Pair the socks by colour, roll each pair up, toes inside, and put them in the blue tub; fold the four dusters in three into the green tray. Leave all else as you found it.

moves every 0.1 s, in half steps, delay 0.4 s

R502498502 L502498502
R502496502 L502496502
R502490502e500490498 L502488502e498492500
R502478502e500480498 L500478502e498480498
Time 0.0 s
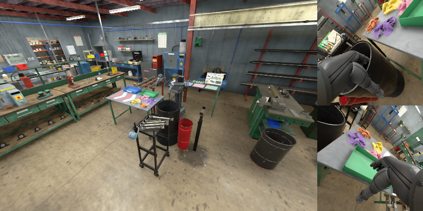C531 R486742889500600500432500427081t513490603i518589604m503590605r489590602l476588586e506719979 L546762812500600500568500573081t513510603i518411604m503410605r489410602l476412586e638725832

R502466502e498466498 L500466502e498466498
R502456502e498456498 L500456502e498456498
R500446502e500448498 L502446502e498450500
R500436502e501446496 L502438500e498446500
R502434502e501444494 L502434500e496446503
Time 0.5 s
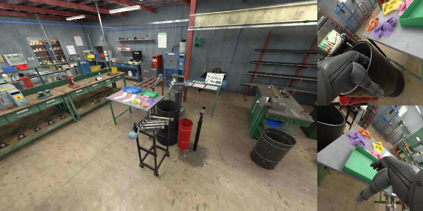C531 R486741889500600500432500427081t513490603i518589604m503590605r489590602l476588586e506718979 L546761812500600500568500573081t513510603i518411604m503410605r489410602l476412586e638724832

R502438502e501446496 L502438502e496446501
R502444500e499446496 L502444502e498448500
R502446500e500446498 L502446502e498448500
R502448502e500448498 L502448502e498448498
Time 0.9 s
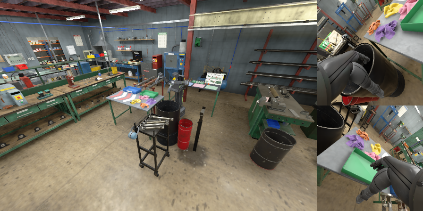C531 R486732889500600500432500427081t513490603i518589604m503590605r489590602l476588586e506710979 L546752812500600500568500573081t513510603i518411604m503410605r489410602l476412586e638716832

R502448502e500448498 L502448502e498448498
R502446502e500448498 L502446502e498448498
R500446502e500448498 L500446502e498448498
R500446502e500448498 L500446502e498448500
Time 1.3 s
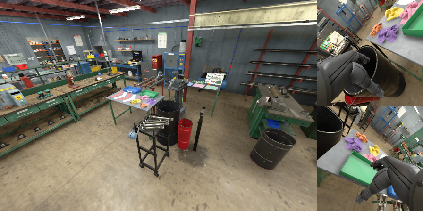C531 R486722889500600500432500427081t513490603i518589604m503590605r489590602l476588586e506700978 L546742812500600500568500573081t513510603i518411604m503410605r489410602l476412586e638706832

R502448502e500448498 L502448502e498448500
R502450502e500450498 L502450502e498450498
R502448502e500450498 L502448502e498450498
R502450502e498450498 L502450502e498450498
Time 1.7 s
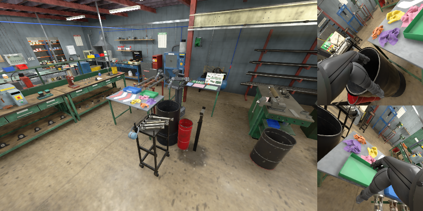C531 R486713889500600500432500427081t513490603i518589604m503590605r489590602l476588586e506691978 L546733812500600500568500573081t513510603i518411604m503410605r489410602l476412586e638697832

R502448502e498448498 L502448500e498448498
R502446502e500446498 L502446502e498446498
R502442502e499446496 L502444502e498446500
R502446502e500448498 L502446502e498448500
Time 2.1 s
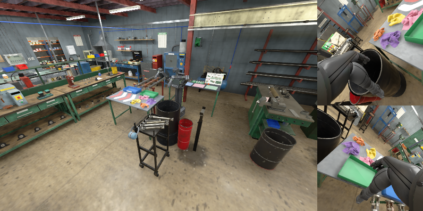C531 R486703889500600500432500427081t513490603i518589604m503590605r489590602l476588586e506680979 L546723812500600500568500573081t513510603i518411604m503410605r489410602l476412586e638686832

R502446502e499448496 L502446502e498450500
R502448502e500448498 L500446502e498450498
R502446502e500448498 L500446502e498448498
R502450502e498448498 L502450502e498448498
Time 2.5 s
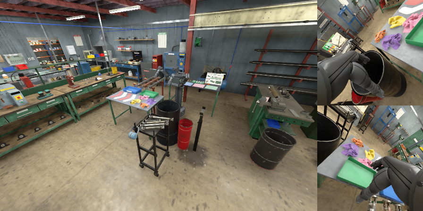C531 R486695889500600500432500427081t513490603i518589604m503590605r489590602l476588586e506673979 L546715812500600500568500573081t513510603i518411604m503410605r489410602l476412586e638679832

R502458502e496450501 L502458502e500450498
R500468502e496460501 L502468502e500460498
R500480502e498474498 L502480502
hold
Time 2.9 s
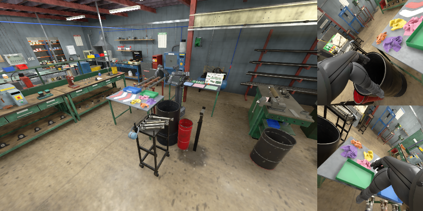C531 R486686889500600500432500427081t513490603i518589604m503590605r489590602l476588586e506664979 L546706812500600500568500573081t513510603i518411604m503410605r489410602l476412586e638670832

hold
hold
hold
B501501503
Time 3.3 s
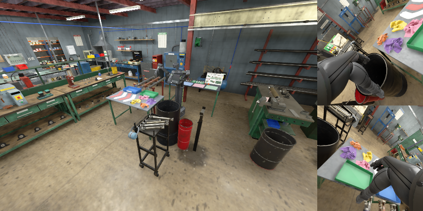C531 R486680889500600500432500427081t513490603i518589604m503590605r489590602l476588586e506657979 L546700812500600500568500573081t513510603i518411604m503410605r489410602l476412586e638663832

B504503510
R504498499 B507506517
B510509524
B513512531
B515514538
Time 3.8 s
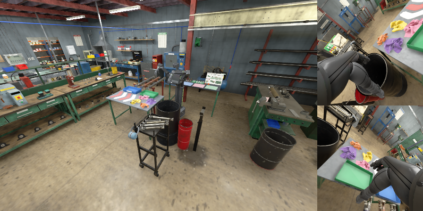C531 R486680888500600500432500427081t513490603i518589604m503590605r489590602l476588586e506657979 L546700812500600500568500573081t513510603i518411604m503410605r489410602l476412586e638662832

B517517545
L504498501 B520519551
B522521556
B524523561
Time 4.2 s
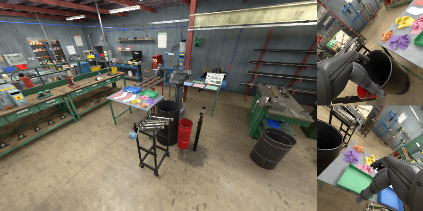C531 R490680872500600500438500421081t513490603i518589604m503590605r489590602l476588586e503656961 L556700801500600500562500579081t513510603i518411604m503410605r489410602l476412586e648662827

B525526567
B527528571
B529529575
B530530579
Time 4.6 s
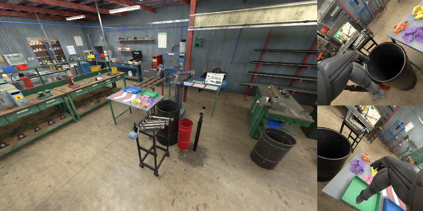C531 R501680847500600500449500414081t513490603i518589604m503590605r489590602l476588586e501656939 L576700785500600500551500586081t513510603i518411604m503410605r489410602l476412586e662662824

B531531582
B531532584
B532533585
B533534586
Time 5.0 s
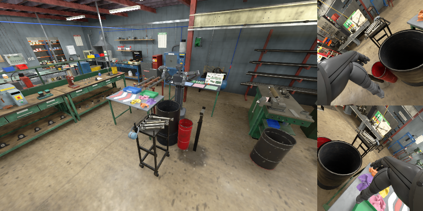C531 R524680811500600500468500405081t513490603i518589604m503590605r489590602l476588586e505656901 L610700765500600500532500595081t513510603i518411604m503410605r489410602l476412586e686662821

B533534587
B533533587
B532533586
B532533585
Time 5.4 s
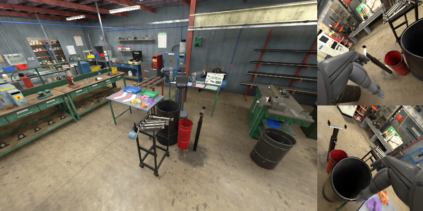C531 R565680771500600500495500400081t513490603i518589604m503590605r489590602l476588586e525656848 L660700751500600500505500600081t513510603i518411604m503410605r489410602l476412586e722662826

B531532583
B531531580
B529530577
B528528574
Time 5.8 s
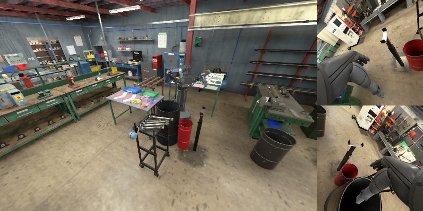C531 R605680748500600500517500402081t513490603i518589604m503590605r489590602l476588586e545656819 L702700749500600500483500598081t513510603i518411604m503410605r489410602l476412586e742662835

B526526569
B525524564
B523523560
B521521555
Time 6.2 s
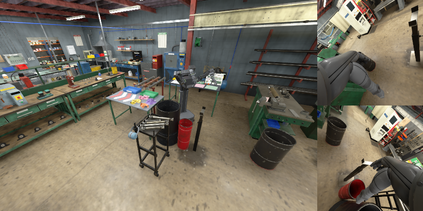C531 R652680734500600500540500408081t513490603i518589604m503590605r489590602l476588586e577656789 L747700758500600500460500592081t513510603i518411604m503410605r489410602l476412586e765662851

B519518548
B517515541
B514513535
B511510529
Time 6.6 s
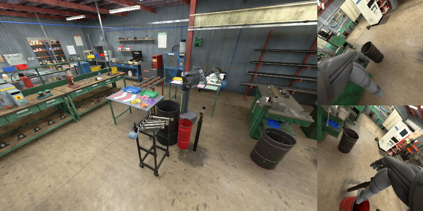C531 R692680732500600500557500418081t513490603i518589604m503590605r489590602l476588586e608656771 L780700774500600500443500582081t513510603i518411604m503410605r489410602l476412586e780662868

B508508522
B506505514
B503503506
hold
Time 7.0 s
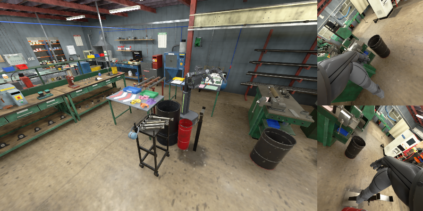C531 R721680734500600500568500426081t513490603i518589604m503590605r489590602l476588586e634656761 L802700788500600500432500574081t513510603i518411604m503410605r489410602l476412586e790662882

hold
hold
hold
hold
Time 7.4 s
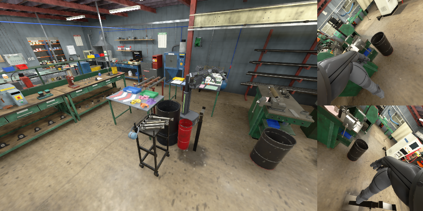C531 R728680736500600500570500429081t513490603i518589604m503590605r489590602l476588586e638656760 L807700792500600500430500571081t513510603i518411604m503410605r489410602l476412586e791662885

hold
hold
hold
hold
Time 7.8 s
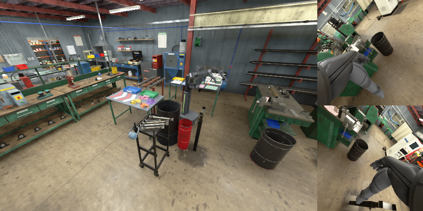C531 R728680736500600500570500429081t513490603i518589604m503590605r489590602l476588586e638656760 L807700792500600500430500571081t513510603i518411604m503410605r489410602l476412586e791662885

B503501498
B509502496
B515503493
B520504490
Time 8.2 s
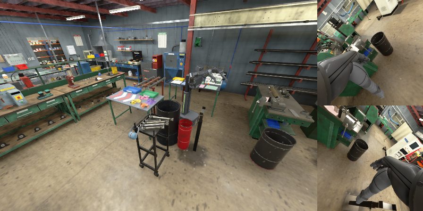C531 R728680736500600500570500429081t513490603i518589604m503590605r489590602l476588586e638656760 L807700792500600500430500571081t513510603i518411604m503410605r489410602l476412586e791662885

B525505487
B530506485
B535507482
B539507480
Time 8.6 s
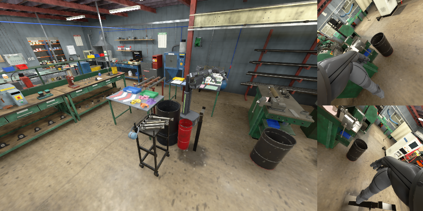C531 R729679733500600500569500428081t513490603i518589604m503590605r489590602l476588586e640656758 L809700788500600500431500572081t513510603i518411604m503410605r489410602l476412586e794662882

B544508478
B548509476
B551509474
B554510473
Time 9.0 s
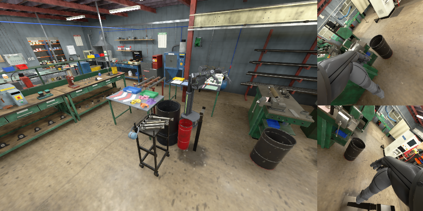C531 R734679723500600500566500425081t513490603i518589604m503590605r489590602l476588586e646656753 L817700774500600500434500575081t513510603i518411604m503410605r489410602l476412586e805662870

B557510471
B559511470
B561511470
B562511469
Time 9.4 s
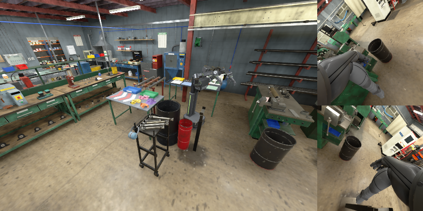C531 R742680705500600500559500419081t513490603i518589604m503590605r489590602l476588586e657656741 L829700749500600500441500581081t513510603i518411604m503410605r489410602l476412586e826662843

B562511468
B562511468
B563511469
B562511469
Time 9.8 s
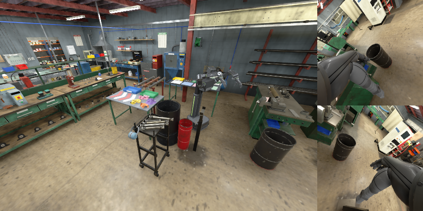C531 R748680687500600500553500415081t513490603i518589604m503590605r489590602l476588586e665656732 L838700725500600500447500585081t513510603i518411604m503410605r489410602l476412586e841662822

B560511469
B558511470
B556510472
B553510474
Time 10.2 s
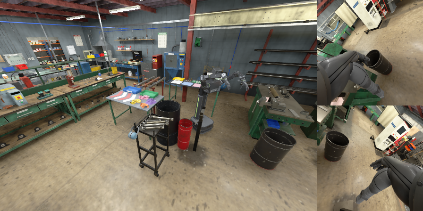C531 R753680666500600500545500411081t513490603i518589604m503590605r489590602l476588586e675656718 L846700695500600500455500589081t513510603i518411604m503410605r489410602l476412586e858662792

B550509475
B547509476
B543508478
B538507481
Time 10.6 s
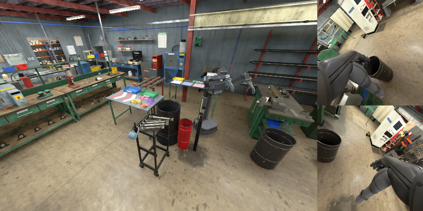C531 R756680646500600500537500407081t513490603i518589604m503590605r489590602l476588586e682656705 L851700667500600500463500593081t513510603i518411604m503410605r489410602l476412586e872662762

B533506483
B528505486
B523505488
B518504491
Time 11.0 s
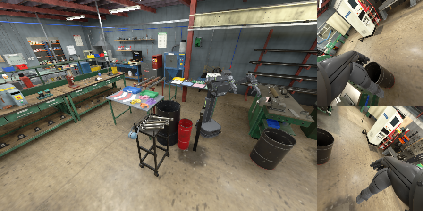C531 R758680630500600500530500405081t513490603i518589604m503590605r489590602l476588586e688656693 L854700644500600500470500595081t513510603i518411604m503410605r489410602l476412586e881662737

B513503493
B507501497
B503500499
B503500498
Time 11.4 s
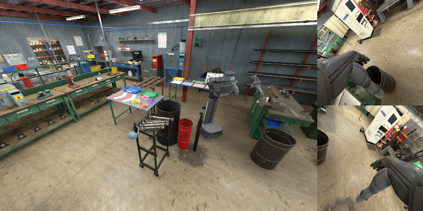C531 R757680620500600500526500404081t513490603i518589604m503590605r489590602l476588586e691656685 L854700630500600500474500596081t513510603i518411604m503410605r489410602l476412586e886662719

B507501495
B511502493
B516502490
B520502488
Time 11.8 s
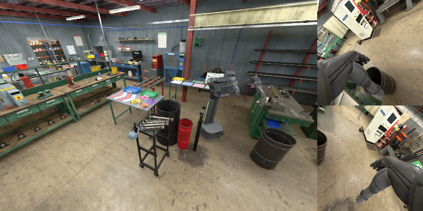C531 R757680618500600500526500403081t513490603i518589604m503590605r489590602l476588586e692656683 L854700628500600500474500597081t513510603i518411604m503410605r489410602l476412586e887662717

B523503485
B527503483
B531503480
B534504478
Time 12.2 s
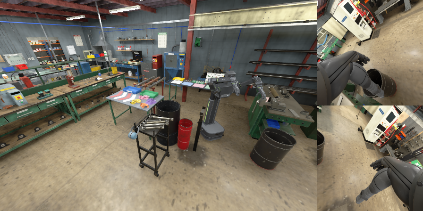C531 R756680614500600500523500403081t513490603i518589604m503590605r489590602l476588586e692656681 L853700621500600500477500597081t513510603i518411604m503410605r489410602l476412586e887662710

B537505476
B541505474
B545504472
B547505470
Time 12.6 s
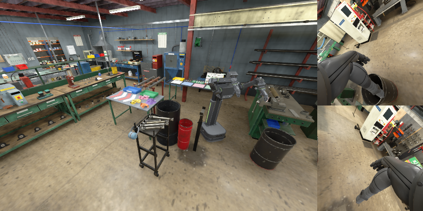C531 R753679604500600500518500402081t513490603i518589604m503590605r489590602l476588586e693656675 L850700606500600500482500598081t513510603i518411604m503410605r489410602l476412586e889662694

B550505469
B552505467
B555505466
B557506464
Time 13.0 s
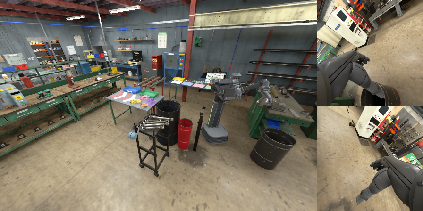C531 R748679590500600500510500401081t513490603i518589604m503590605r489590602l476588586e693656665 L845700584500600500490500599081t513510603i518411604m503410605r489410602l476412586e891662670

B559506463
B560506462
B561506461
B562506460
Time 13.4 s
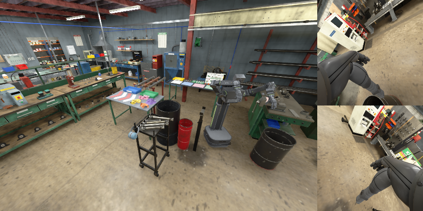C531 R739680570500600500499500400081t513490603i518589604m503590605r489590602l476588586e693656650 L835700554500600500501500600081t513510603i518411604m503410605r489410602l476412586e889662630

B563506460
B564506460
B564506459
B564506459
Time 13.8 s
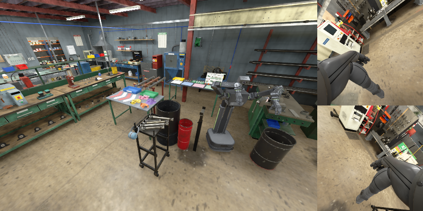C531 R729680553500600500489500401081t513490603i518589604m503590605r489590602l476588586e691656640 L822700528500600500511500599081t513510603i518411604m503410605r489410602l476412586e885662603

B564506460
B563506460
B562506460
B562506461
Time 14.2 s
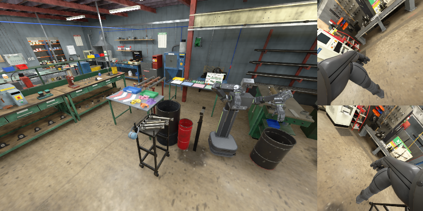C531 R714680535500600500477500403081t513490603i518589604m503590605r489590602l476588586e687656625 L804700499500600500523500597081t513510603i518411604m503410605r489410602l476412586e876662566

B561506462
B558506463
B556506464
B555505466
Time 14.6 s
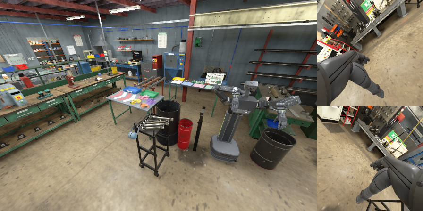C531 R696680517500600500465500406081t513490603i518589604m503590605r489590602l476588586e680656609 L781700469500600500535500594081t513510603i518411604m503410605r489410602l476412586e858662522

B553505467
B550505469
B547505470
B544505472
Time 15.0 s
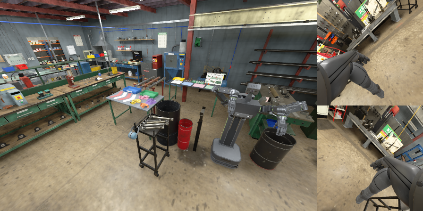C531 R682680506500600500456500410081t513490603i518589604m503590605r489590602l476588586e676656600 L761700450500600500544500590081t513510603i518411604m503410605r489410602l476412586e846662499

B541505474
B537504476
B534503478
B531503480
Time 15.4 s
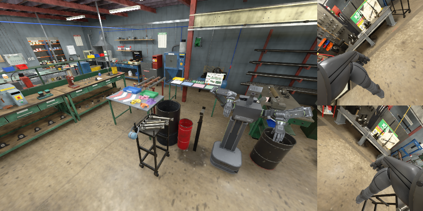C531 R667680496500600500448500414081t513490603i518589604m503590605r489590602l476588586e669656590 L741700433500600500552500585081t513510603i518411604m503410605r489410602l476412586e829662474

B527503483
B523503486
B519503488
B516502490
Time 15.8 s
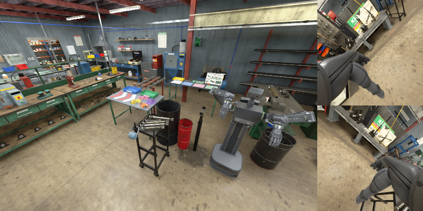C531 R655680490500600500442500418081t513490603i518589604m503590605r489590602l476588586e663656583 L725700422500600500558500582081t513510603i518411604m503410605r489410602l476412586e815662456

B511501493
B507501495
hold
B503500499
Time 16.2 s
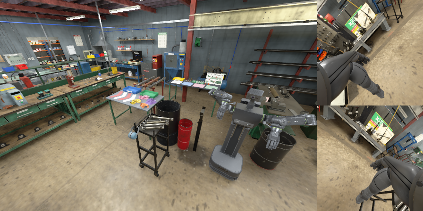C531 R648680486500600500439500421081t513490603i518589604m503590605r489590602l476588586e660656579 L715700416500600500561500579081t513510603i518411604m503410605r489410602l476412586e805662445

B505500499
B508501497
B512502495
B517502494
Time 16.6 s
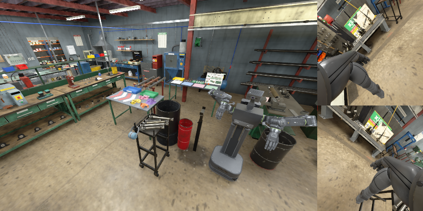C531 R646680486500600500438500421081t513490603i518589604m503590605r489590602l476588586e659656578 L711700414500600500562500579081t513510603i518411604m503410605r489410602l476412586e802662442

B520502493
B524503491
B527503489
B531503488
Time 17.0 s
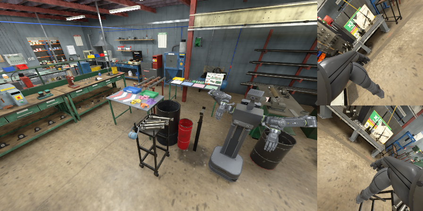C531 R643680484500600500437500422081t513490603i518589604m503590605r489590602l476588586e657656575 L708700412500600500563500578081t513510603i518411604m503410605r489410602l476412586e799662438

B534503488
B537504486
B540504485
B544505484
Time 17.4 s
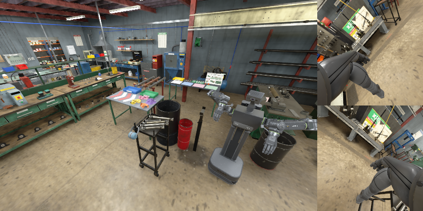C531 R636680478500600500435500424081t513490603i518589604m503590605r489590602l476588586e653656570 L699700404500600500565500576081t513510603i518411604m503410605r489410602l476412586e791662429

B546505483
B549505482
B551505481
B554505480
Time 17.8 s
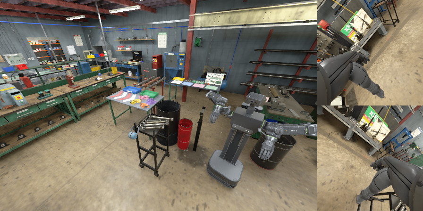C531 R624680470500600500432500427081t513490603i518589604m503590605r489590602l476588586e645656561 L684700393500600500568500573081t513510603i518411604m503410605r489410602l476412586e778662415

B555505479
B557506478
B559506478
B561506477
